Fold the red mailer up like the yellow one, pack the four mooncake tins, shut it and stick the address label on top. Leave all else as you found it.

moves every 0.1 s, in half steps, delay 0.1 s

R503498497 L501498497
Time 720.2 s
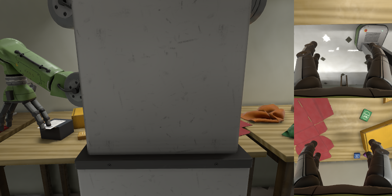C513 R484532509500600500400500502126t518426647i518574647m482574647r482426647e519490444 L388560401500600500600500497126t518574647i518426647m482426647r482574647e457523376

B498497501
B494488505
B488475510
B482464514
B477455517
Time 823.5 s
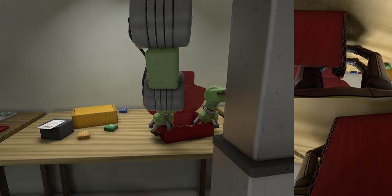C513 R575601478502586552402512483006t518491631i518512627m482514629r482492630e608522381 L514598461485587547404498472006t518509627i518487628m482488628r482509628e510524360

L502522499498492516500r500494498
L502522499497494510500t500500501m500503499r500495498
L502524499i500501498r500496499
L502526499
L501526497m500502500
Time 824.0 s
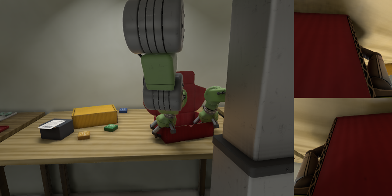C513 R575600478502586552402512483006t518490631i518512627m482514629r482492630e608522382 L514601462474586544406489467008t518511629i518487627m482489627r482511628e510525363

Li500499501r500495499
hold
Lt500498499
hold
Rt500504498i500497499m500497498r500506497 L499518496t500499499m500501500r500496499
R501504497t500501499i500499500m500499499r500502499 L501508497t500499500i500499501m500501500r500498500
R501498497t500499500i500501500m500501500r500499500 L502498499500500500500t500501500i500499500m500499500r500501500
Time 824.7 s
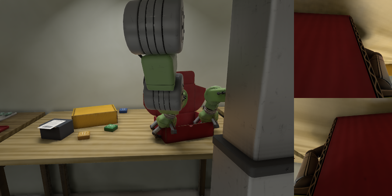C513 R575600478502586551402512483006t518490631i518512627m482514629r482491630e609522381 L514601462474586543407489466008t518512629i518488626m482489628r482511629e510525364

R499494498t500498500 L503494501t500501500
R499490498t500498500i500502500m500502500r500498500 L503492501t500502500i500498500m500498500r500502500
R499486498t500498499i500503500m500503500r500498499 L502486499t500502500i500497500m500497500r500502500
R501482497499498503500t500493499i500507501m500506500r500493499 L501480497501502497500t500507501i500493501m500493501r500506500
R499468498490494506500t500487501i500513502m500512501r500485499 L501466497494504490500t500513500i500486503m500487502r500513500
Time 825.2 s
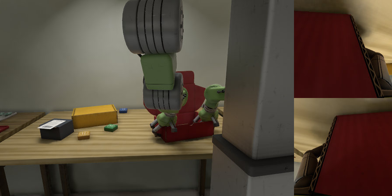C513 R575598478501586551402512483014t518486630i518516627m482517629r482487630e609521380 L514598462475587543406490467016t518516630i518484626m482485628r482515629e510524363

R496454501480490508500t500484501i500518507m500516503r500481500 L499450498486508482500t500515501i500484506m500485502r500515501
R494442502471488509500t500488501i500514505m500512501r500486500 L499438498481508480500i500488504
R496436500468490506500t500493500i500507501m500506500 L502434499477506481500i500495502m500493501
R497432499468494500500i500501498m500501499 L502430499474504484500
R506428498468500495500i500498499 L505430496472502490500
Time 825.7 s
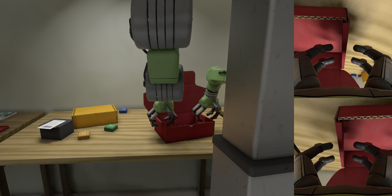C513 R574580477493596526404500473046t518469631i518531631m482531631r482470630e606514388 L515580461494596526404501473045t518531631i518470631m482471630r482530630e511518367

R531428503474506495500t500500499i500499499 L526434485481504495500
R561436508481512497500i500499500 L551446471493506499500
R589456512481516497500 L575468457500510500500
R605474514479518496500 L592488450500512500500
R611482518477520496500 L600498449500512500500
